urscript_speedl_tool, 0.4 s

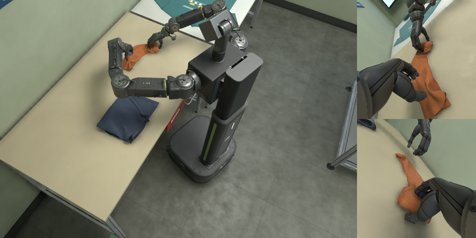R -94 1319 1352, -18 98 -9, -96 -19 -19, 52, tips 12 7 105, 18 71 105, 3 72 105, -10 73 102, -23 74 92. L -247 1261 1207, 0 100 0, -35 0 -94, 39, tips 13 -13 104, 17 -65 105, 4 -65 105, -11 -66 102, -23 -68 92. Base. Camera 2158, 4 86 52, 100 -5 0

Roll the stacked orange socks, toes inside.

speedl(in_tool([0.001, 0.005, 0.000, -0.01, 0.00, -0.02]), a=5) # right
rq_move(128) # right
set_thumb([0.000, 0.022, 0.000]) # right
set_index([0.000, -0.023, 0.000]) # right
set_middle([0.000, -0.020, 0.000]) # right
set_ring([0.000, -0.020, 0.000]) # right
set_little([0.000, -0.020, 0.000]) # right
speedl(in_tool([0.000, 0.000, 0.000, 0.00, 0.00, 0.00]), a=5) # left
rq_move(131) # left
set_thumb([0.000, 0.000, 0.000]) # left
set_index([0.000, 0.000, 0.000]) # left
set_middle([0.000, 0.000, 0.000]) # left
set_ring([0.000, 0.000, 0.000]) # left
set_little([0.000, 0.000, 0.000]) # left
set_base([0.000, 0.000, 0.000])
